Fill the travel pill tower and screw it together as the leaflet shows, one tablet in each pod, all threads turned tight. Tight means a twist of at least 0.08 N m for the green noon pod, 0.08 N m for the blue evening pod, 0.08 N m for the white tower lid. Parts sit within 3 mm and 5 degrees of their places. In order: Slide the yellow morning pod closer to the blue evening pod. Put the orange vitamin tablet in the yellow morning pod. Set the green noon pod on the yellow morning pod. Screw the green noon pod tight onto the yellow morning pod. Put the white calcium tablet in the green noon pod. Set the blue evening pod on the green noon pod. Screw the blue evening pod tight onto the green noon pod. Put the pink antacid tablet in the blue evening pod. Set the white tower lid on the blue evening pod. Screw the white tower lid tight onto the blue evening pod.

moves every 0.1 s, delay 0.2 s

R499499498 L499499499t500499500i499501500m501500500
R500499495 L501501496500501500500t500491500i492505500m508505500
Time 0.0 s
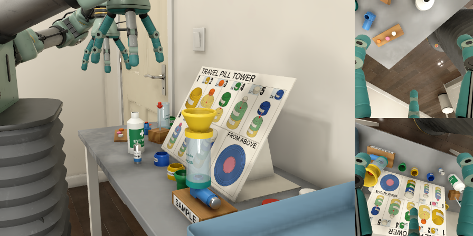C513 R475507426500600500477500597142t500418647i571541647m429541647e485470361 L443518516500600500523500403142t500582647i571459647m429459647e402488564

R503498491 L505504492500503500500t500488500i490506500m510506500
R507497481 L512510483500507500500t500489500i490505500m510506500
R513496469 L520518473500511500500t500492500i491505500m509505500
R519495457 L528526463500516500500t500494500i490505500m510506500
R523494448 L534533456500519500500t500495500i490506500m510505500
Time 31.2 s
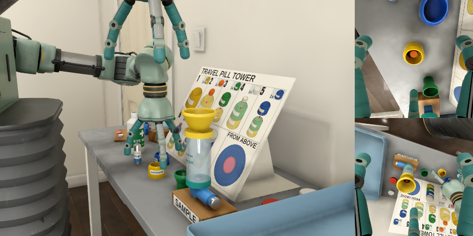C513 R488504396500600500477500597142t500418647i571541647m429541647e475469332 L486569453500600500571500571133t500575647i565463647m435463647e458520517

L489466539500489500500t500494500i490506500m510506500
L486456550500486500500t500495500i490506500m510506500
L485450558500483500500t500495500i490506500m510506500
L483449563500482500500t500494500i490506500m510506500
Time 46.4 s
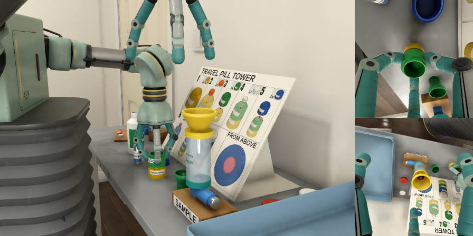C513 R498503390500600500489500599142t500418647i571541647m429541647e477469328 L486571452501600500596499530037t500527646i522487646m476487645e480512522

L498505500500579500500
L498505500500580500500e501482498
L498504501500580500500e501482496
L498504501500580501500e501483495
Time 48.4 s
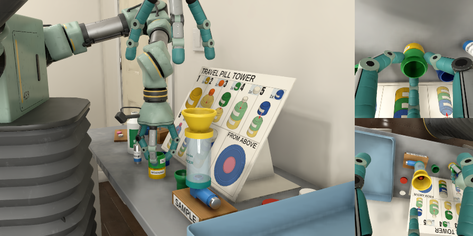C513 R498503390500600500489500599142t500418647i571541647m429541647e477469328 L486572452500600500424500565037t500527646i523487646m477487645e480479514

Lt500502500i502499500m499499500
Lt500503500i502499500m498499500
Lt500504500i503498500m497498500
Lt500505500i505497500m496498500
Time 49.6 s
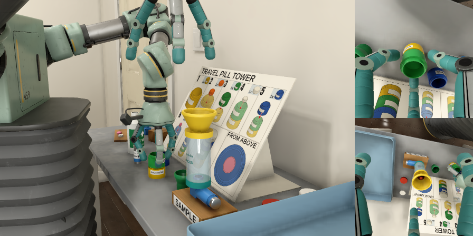C513 R498503390500600500489500599142t500418647i571541647m429541647e477469328 L486571452499600500400499510053t500535647i530483646m470483646e481483516

L499497500500421500500
L499498501500421500500
L499498501500421500500
L498499501500421500500
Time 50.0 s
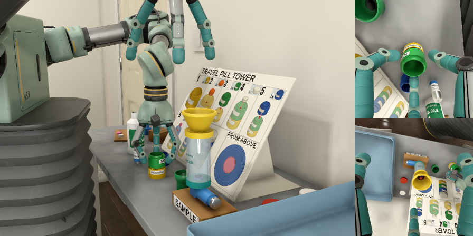C513 R498503390500600500489500599142t500418647i571541647m429541647e477469328 L486571452499600500431499428053t500535647i530483646m470483646e481488518

L499499500500422500500
L499499501500422500500
L499499500500422500500
L499499500500421500500
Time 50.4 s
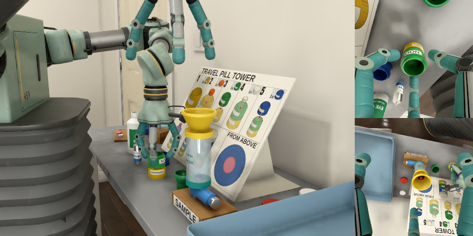C513 R498503390500600500489500599142t500418647i571541647m429541647e477469328 L486571452499600499513499401053t500535647i530483646m470483646e481494520

L498499500500421500500
L498499501500421500500
L499499501500421500500
L499499501500421500500
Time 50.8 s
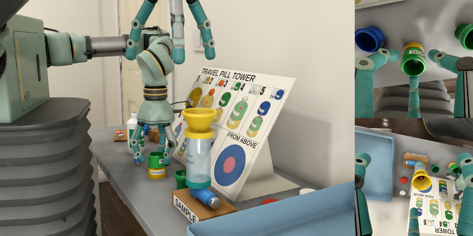C513 R498503390500600500489500599142t500418647i571541647m429541647e477469328 L486571452500600499591499458053t500535647i530483646m470483647e481502522

L499500500500421500500
L499500500500422500500
L499499500500422500500
L499499501500422500500
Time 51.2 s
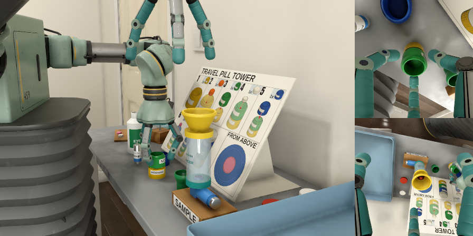C513 R498503390500600500489500599142t500418647i571541647m429541647e477469328 L486571452501600500594500535053t500535647i530483646m470483647e480510522

L499499501500421500500
L499499501500425500500
L499499500500446500500
hold
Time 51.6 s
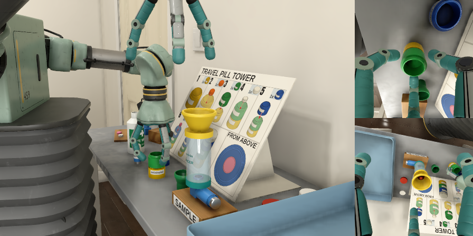C513 R498503390500600500489500599142t500418647i571541647m429541647e477469328 L486571452501600500532500595053t500535647i530483646m470483647e480518522

L498499500500489500500
hold
hold
hold
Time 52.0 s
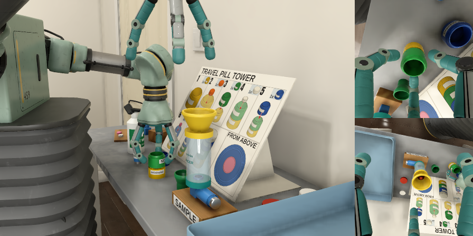C513 R498503390500600500489500599142t500418647i571541647m429541647e477469328 L486571452500600500507500600053t500535647i530483646m470483647e480520521

L499499501500476500500t500495500i496502500m504502500
L499500501500455500500
L499500501500456500500t500495500m504502500
L499500501500473500500t500495500i497502500m504502500
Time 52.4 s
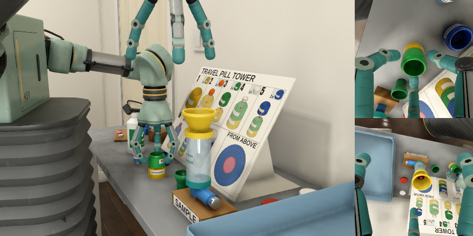C513 R498503390500600500489500599142t500418647i571541647m429541647e477469328 L486571452500600501478500598046t500531647i527484646m473485646e479522521

Lt500495500i497502500m504502500
Lt500495500i497502500m504502500
L499501500t500495498i495503498m505503498
L499504500500504500500t500487494i484509493m517510492
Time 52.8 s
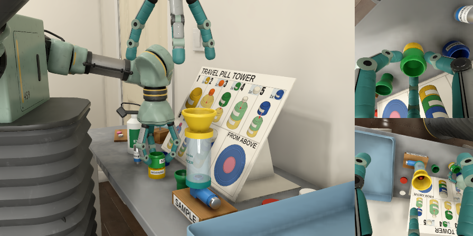C513 R498503390500600500489500599142t500418647i571541647m429541647e477469328 L486571453500600501463499593041t500527647i526485647m475485647e479525520

L499505500500525500500t500479490i474515486m526516485
L499505500500549500500t500477489i472516484m528516483e501491503
L499504500500568500500i473515485
L499503500500576500500
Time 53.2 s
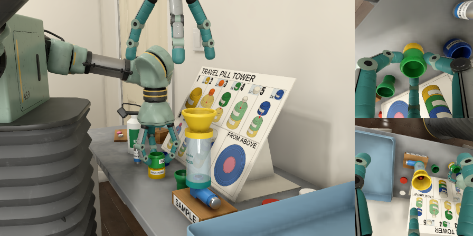C513 R498503390500600500489500599142t500418647i571541647m429541647e477469328 L486572452501600501494500600037t500526646i524487645m477487645e479523521

L499503501500579500500m528515485
L498503501500579500500
L498503501500579501500
L498503501500579501500
